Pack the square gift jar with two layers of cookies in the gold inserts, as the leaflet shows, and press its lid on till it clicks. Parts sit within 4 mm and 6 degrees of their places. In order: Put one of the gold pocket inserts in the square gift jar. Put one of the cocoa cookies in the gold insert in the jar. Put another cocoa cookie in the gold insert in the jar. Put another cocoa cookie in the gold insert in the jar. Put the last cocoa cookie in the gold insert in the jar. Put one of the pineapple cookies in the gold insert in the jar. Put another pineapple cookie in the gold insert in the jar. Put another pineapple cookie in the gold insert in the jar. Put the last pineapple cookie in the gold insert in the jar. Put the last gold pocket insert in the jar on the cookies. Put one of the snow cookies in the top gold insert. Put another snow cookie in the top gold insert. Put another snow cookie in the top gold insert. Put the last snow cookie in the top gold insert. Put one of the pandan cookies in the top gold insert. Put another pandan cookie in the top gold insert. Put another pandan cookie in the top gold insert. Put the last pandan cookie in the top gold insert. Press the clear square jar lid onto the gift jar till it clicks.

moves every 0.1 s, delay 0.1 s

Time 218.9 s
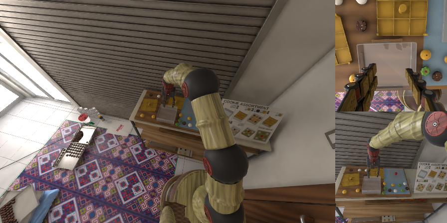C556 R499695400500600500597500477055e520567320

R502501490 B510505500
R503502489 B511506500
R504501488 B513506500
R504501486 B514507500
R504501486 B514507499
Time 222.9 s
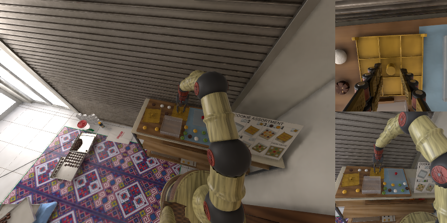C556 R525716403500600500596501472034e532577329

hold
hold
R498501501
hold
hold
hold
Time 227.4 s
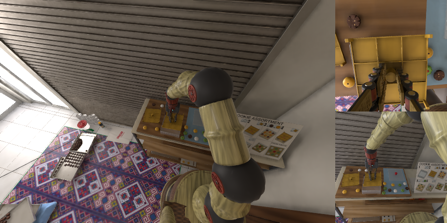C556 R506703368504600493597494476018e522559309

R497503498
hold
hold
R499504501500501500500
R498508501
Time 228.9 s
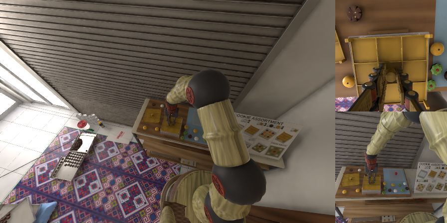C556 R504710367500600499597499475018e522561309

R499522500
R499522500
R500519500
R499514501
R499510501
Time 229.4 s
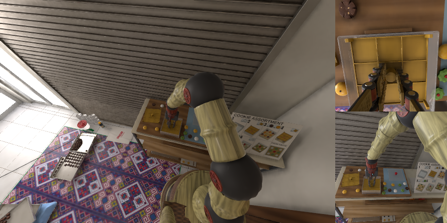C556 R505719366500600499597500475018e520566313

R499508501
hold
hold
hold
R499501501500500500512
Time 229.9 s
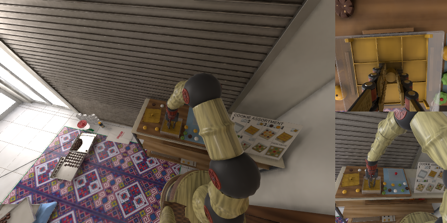C556 R505722367500600499597500475018e520567314

hold
hold
hold
hold
hold
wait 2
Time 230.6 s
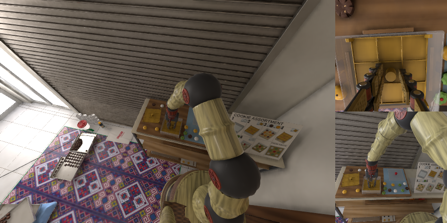C556 R505722367500600499597500475030e520567314

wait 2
R499491501
R499479501
R499466502
R498462505
R496468514499504499500
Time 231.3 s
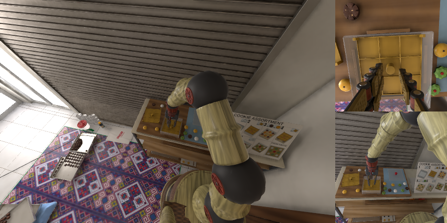C556 R504709367500600500597500475030e522560308

R495481524499509499509
R494492532499514499500
R494498533500518500500
R493500533500520500500
R493502532501520500500
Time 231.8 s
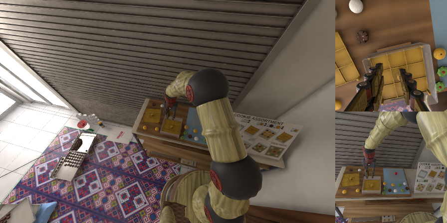C556 R502704379500600499589500455030e522561311

R493503533501519500500
R493506532501519500500
R493508532500520500500
R494512531500519500500
R494518530501515500500
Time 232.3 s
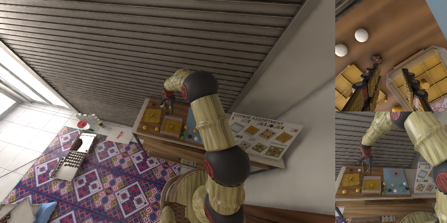C556 R499706396500600499566499425039e520572322

R494525526501510500500
R495527519
R497526510
R499516504
R499507501
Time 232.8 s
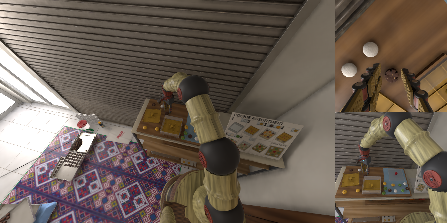C556 R497717404500600499559499419039e518582329

hold
hold
R499507501
R498512501
R498516501
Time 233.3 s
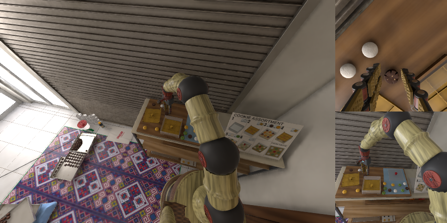C556 R497719404500600500559500419039e517583330

R498514501
R499510501
R499505501
hold
R500502501500500500486
hold
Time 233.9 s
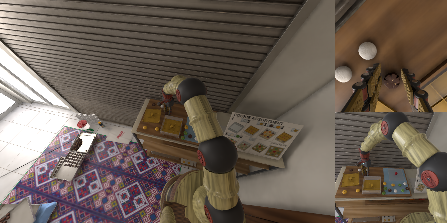C556 R497723403500600500559500419039e517586331

hold
hold
hold
hold
hold
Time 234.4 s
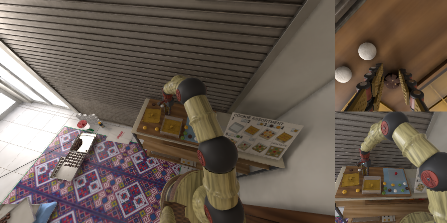C556 R497723404500600500559500419029e517586331

hold
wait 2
R499490501
R499478499
R498462492
R498458481499501500500
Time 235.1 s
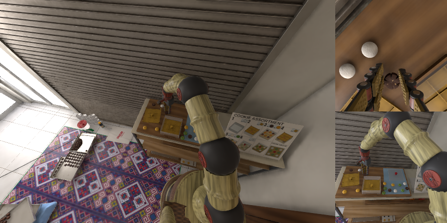C556 R497715402499600500559501419029e518579327

R496463466499506501500
R496477452498511501500
R496490444497513502500
R496497443497513503500
R496503444497512503500
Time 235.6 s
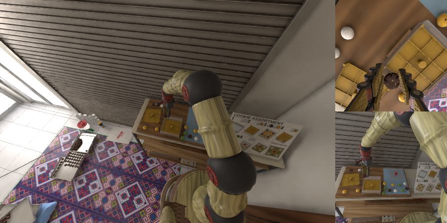C556 R496703379496600500545501411029e520562312

R496505447497511502500
R496510459498508501500
R497513473
R499511488
hold
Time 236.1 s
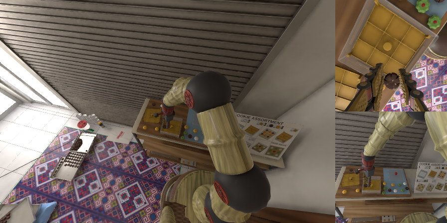C556 R495707361494600499534501406029e520557304

R499501501499500500500
hold
hold
R499508501
R499517500
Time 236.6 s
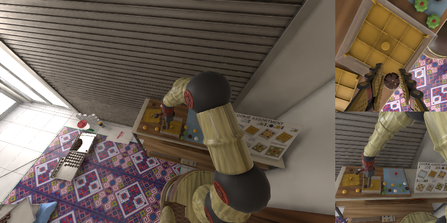C556 R494707360494600498534500406029e520557304

R499527500
R498531501500500501500
R498529501
R499522501
R500512501
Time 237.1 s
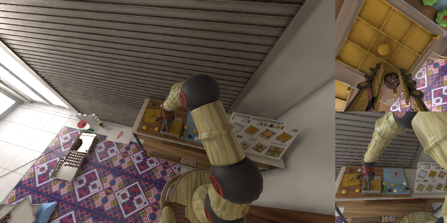C556 R494721360493600497534500406029e517566311

R499506501500500500510
R499502501500500500505
hold
hold
hold
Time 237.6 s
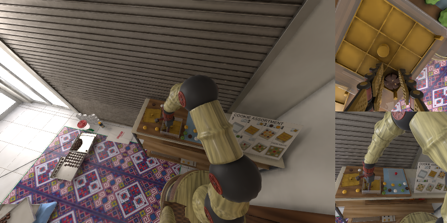C556 R494722360493600498534500406030e517566312

hold
hold
hold
R499491502
R499479502
R499466502
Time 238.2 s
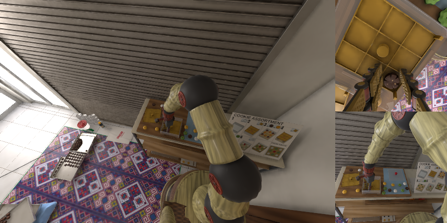C556 R494719360493600498534500406034e518564309

R503462499
R516468497500501499500
R532479494500503499505
R546491492499505499500
R553498490499507498500
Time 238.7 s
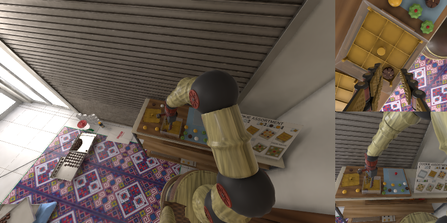C556 R504704358493600499532501405034e527553301

R555501489499509498500
R554501489500509497500
R554501488500509497500
R555502488500509497500
R555502489500509497500
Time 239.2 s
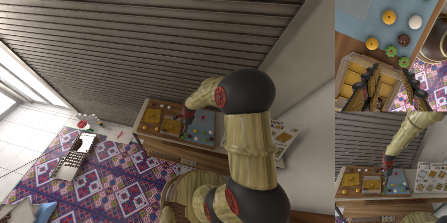C556 R528704353495600499519500402039e537550297

R555502489500508497500
R555503489499508497500
R554505489499509497500
R550509490500509497500
R545512491500507497500
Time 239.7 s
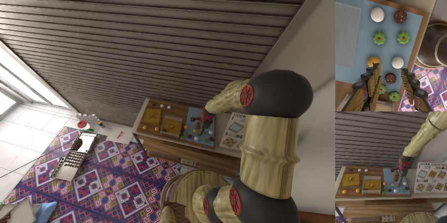C556 R559705346498600500502500400039e552549293

R541518492500504498500
R535524493
R524528495
R512526498
R504517500
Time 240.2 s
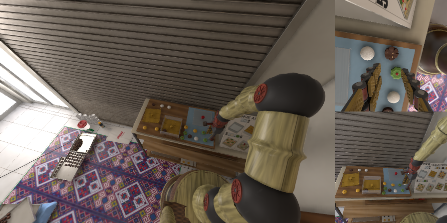C556 R577715342498600500497500400039e561555299

R500507501
hold
hold
R502506501
R504511501
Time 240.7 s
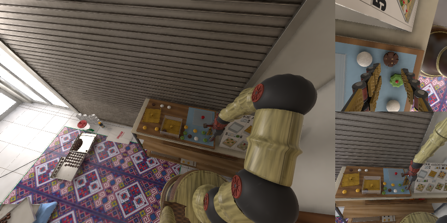C556 R577718342499600500497500400039e562556300

R503514501
R501513502500501499500
R499509501
R499504501
R499502501
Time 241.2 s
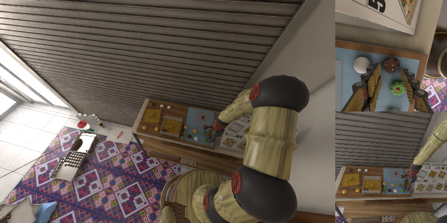C556 R579723342500600500496500400039e563560303

hold
R499501501499500500486
hold
hold
hold
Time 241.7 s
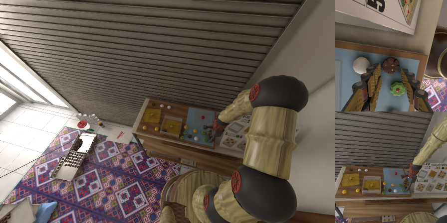C556 R579723342500600500496500400039e563560303

hold
hold
hold
hold
hold
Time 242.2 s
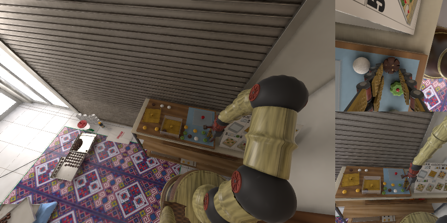C556 R579723342500600500496500400030e563560303

hold
R499491502
R497480502
R490466506
R481460509500499500500
R469464516500494499500
R460475521499488499500
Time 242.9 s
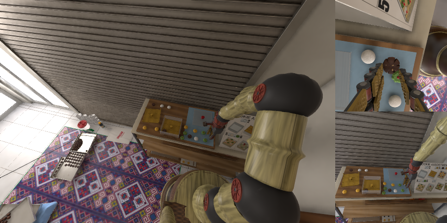C556 R575711343500600501496501400030e558552296

R454487523499484499500
R452494525500482500500
R451499525500481500500
R451501524500480499500
R451502524501480499500
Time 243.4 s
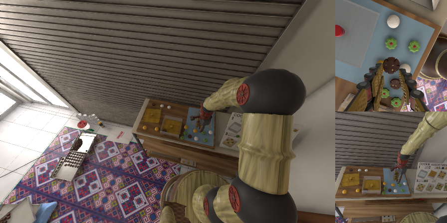C556 R554703354503600501523500403030e546550296

R451501524501481499500
R451501525501481500500
R451502525500481500500
R452504524500481500500
R456506522501483499500
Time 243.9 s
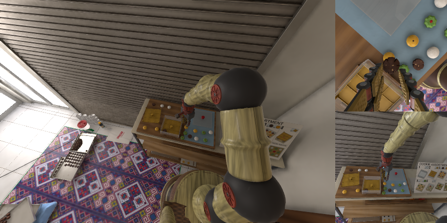C556 R529703365505600503554500416030e534553302

R467510516501490500500
R478513511
R490511506500499501500
R496506503
hold
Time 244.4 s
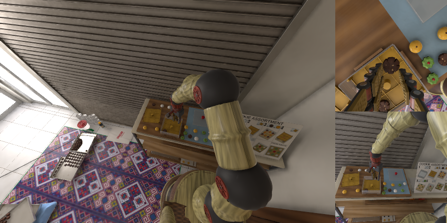C556 R515707372505600504567500426030e526559308

R499501501
R499502501
R500508502
R501516503
R501526503
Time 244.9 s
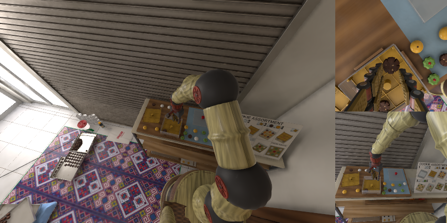C556 R515708372505600505567500426030e526559308

R500531502
R499529500
R498521501
R498511501
R499506501500500500510
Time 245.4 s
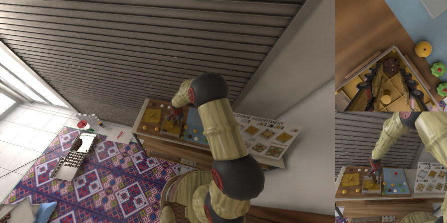C556 R515721373505600504567500426030e524568315

R499503501500500500506
hold
hold
hold
hold
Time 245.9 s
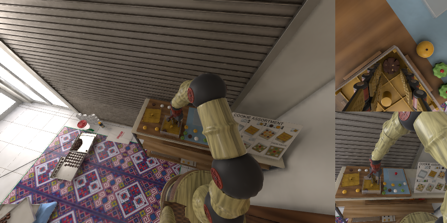C556 R515722373505600505567500426036e524568315

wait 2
R499490501
R499478501
R498464503
R496461505
R487468515500496500500
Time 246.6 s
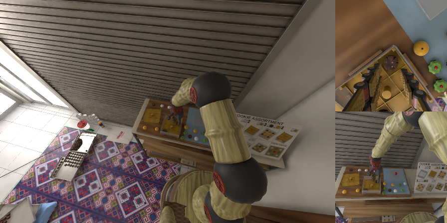C556 R515711373505600505567500426036e526560309

R478482525499492500503
R472493533498487500500
R470499535498482500500
R471501534498480500500
R471501533499479501500
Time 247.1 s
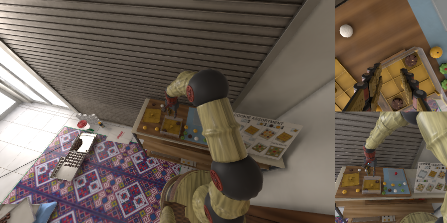C556 R503704386504600504581499441039e520565315

R470501533499479501500
R470502533499479501500
R470502533499480501500
R470502534499480501500
R471501534499480501500
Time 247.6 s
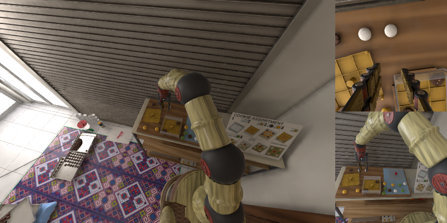C556 R490704400502600502596498471039e515573322

R471502533499480501500
R471504533500480501500
R470506533500479501500
R470508533499479501500
R471511533499481501500
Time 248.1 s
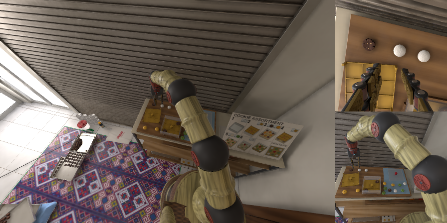C556 R474704418501600501599499511039e506593334

R473519533500487501500
R475526530500493501500
R481530521
R489528513501499500500
R495517506
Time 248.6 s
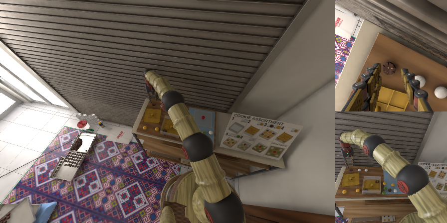C556 R463715430500600499596500527039e500618341

R498507503
hold
hold
R498508503
R497513504
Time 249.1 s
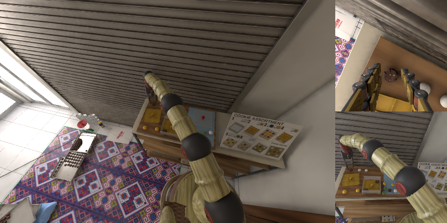C556 R462717431500600500596500528039e500619341

R497516503
R497513503
R498510502
R499506502
R499503502
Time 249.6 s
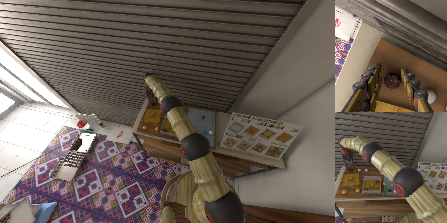C556 R462723431500600500596500527039e500624342

hold
hold
R499502502500500500486
hold
hold
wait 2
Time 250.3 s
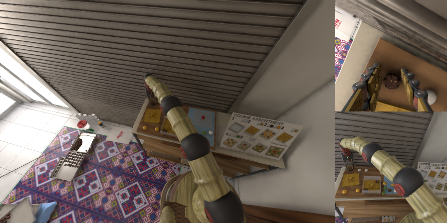C556 R462723431500600500596500527034e500623342

hold
hold
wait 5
R498502503
hold
hold
